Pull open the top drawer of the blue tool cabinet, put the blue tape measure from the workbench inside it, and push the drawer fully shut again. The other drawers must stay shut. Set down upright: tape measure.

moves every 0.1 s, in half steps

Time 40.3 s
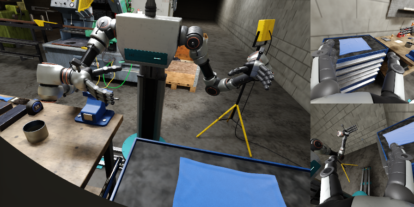C533 R465570393600507497495539408126t500425645i523574647m500574647r477574647e393607466 L603565414446510417416502555126t500576645i523426647m500426647r477426647e609623510

hold
hold
R500502500e502496504 L500502500e495496502
Re502492505 Le487492506
Re501488508 Le484488507
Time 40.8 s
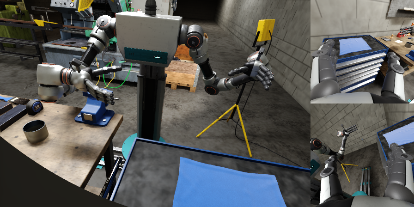C533 R465570393600507497495539408126t500425645i523574647m500574647r477574647e393606467 L603565414446510417416502555126t500576645i523426647m500426647r477426647e608622510

Re502484510 Le480486509
Re503480512 Le476482511
Re503478512 L500502500e474478511
Re504476514 Le473476512
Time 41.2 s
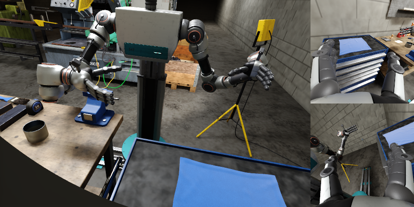C533 R465570393600507497495539408126t500425645i523574647m500574647r477574647e394602469 L603565414446510417416502555126t500576645i523426647m500426647r477426647e603618512

Re506474513 Le473474512
Re506474513 Le473472512
Re506472513 Le474472511
Re505472511 L500500500e474470511
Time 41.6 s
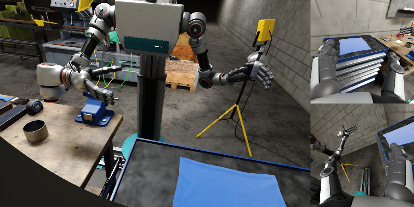C533 R465570393600507497495539408126t500425645i523574647m500574647r477574647e395596472 L603565414446510417416502555126t500576645i523426647m500426647r477426647e597612515

Re505472511 Le477472508
R500500500e504476509 L500500500e479474507
Re503480507 Le485478507
Re502484505 Le489482505
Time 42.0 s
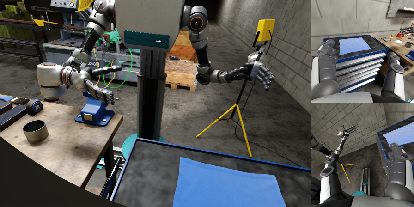C533 R465570393600507497495539408126t500425645i523574647m500574647r477574647e396590474 L603565414446510417416502555126t500576645i523426647m500426647r477426647e592606517

L500498500
R500498500e501492502 Le496492502
hold
hold
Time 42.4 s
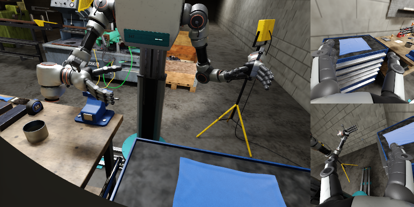C533 R465570393600507497495539408126t500425645i523574647m500574647r477574647e396589474 L603565414446510417416502555126t500576645i523426647m500426647r477426647e591605517

hold
hold
R481504511502508504500t500504500i500496500m500496500r500496500 L500510496503498507500t500495500i500505500m500505500r500505500
R460508524503516507500t500510500i500490500m500490500r500490500 L498522490507494515500t500490500i500510500m500510500r500510500
R441512539504522509500t500511500i500489500m500489500r500489500 L492530486508492518500t500488500i500512500m500512500r500512500
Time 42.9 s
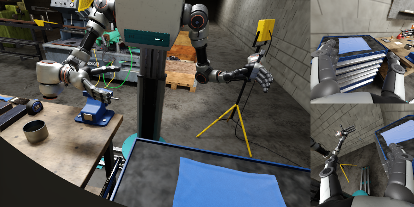C533 R461571396599510491488540409123t500429646i523569647m500569647r477569647e392590479 L603568413447509416415496553123t500571645i523431647m500431647r477431647e589605517

R427514548505526511500t500510499i500489499m500489499r500489499 L489538485512490523500t500490500i500511500m500511500r500511500
R419518554507528515500t500508499i500489499m500489499r500489499 L492544482514488527500t500492500i500511500m500511500r500511500
R417518555507530515500t500507500i500489500m500489500r500489500 L493548479515488528500t500493500i500511500m500511500r500511500
R417518555507532515500t500506500i500488500m500488500r500488500 L492550477515488528500t500494500i500511500m500511500r500511500
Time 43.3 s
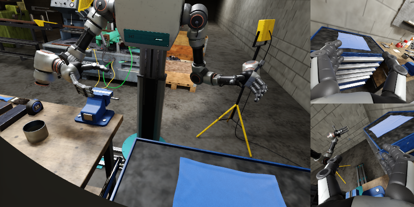C533 R446575405594520474467541415100t500439645i523557646m500557646r477557646e377592500 L601576409451508413414477546101t500561646i523443647m500443647r477443647e581608518

R417518555505532515500t500507500i500487500m500487500r500487500 L492550477514488531500t500494500i500511500m500511500r500511500
R417518555507530515500t500507500i500488500m500488500r500488500 L493548479514488531500t500493499i500511500m500511500r500511500
R416518553507532515500t500508499i500488500m500488500r500488500 L491548480515488528500t500492499i500511500m500511500r500511500
R416518553507532515500t500509499i500495500m500495500r500495500e460464607 L490548478515486528500t500491499i500512500m500512500r500512500e460508494
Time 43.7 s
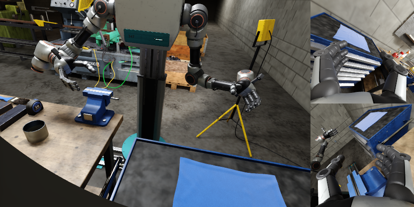C533 R425579418580533450440539430077t500446645i523541647m500541647r477541647e364586525 L599588404458507409420451533078t500553645i523458647m500458647r477458647e573610517

R417520555507532516500t500510500i500495500m500495500r500495500e468460606 L492548477515486528500t500490500i500512500m500512500r500512500e460508489
R419520554507532516500t500511500i500496500m500496500r500496500 L493548479515488528500t500490500i500510500m500510500r500510500e467506491
R419520554507530515500t500511500 L493548479516488530500t500490500i500505500m500505500r500505500e470504492
R418520552507532515500t500502500 L493548479516488530500t500490500i500504500m500504500r500504500
